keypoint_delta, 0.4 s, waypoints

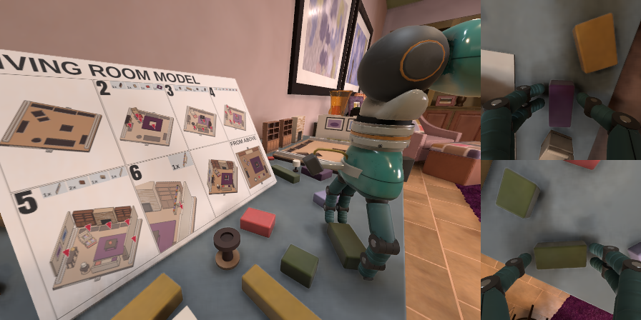R 169 201 210, -1 100 1, 13 -1 99, 83, tips 0 -51 146, 12 48 146, -12 50 147. L -373 201 323, 0 100 1, -81 0 59, 44, tips 0 31 145, 12 -30 146, -12 -31 146. Base. Camera 228, 0 33 94, 100 0 0

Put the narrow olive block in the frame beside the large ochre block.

R500501500501500512499500490t500505500i500492500m500494500 L499501499512500492489500508t500492500i500508500m500508500
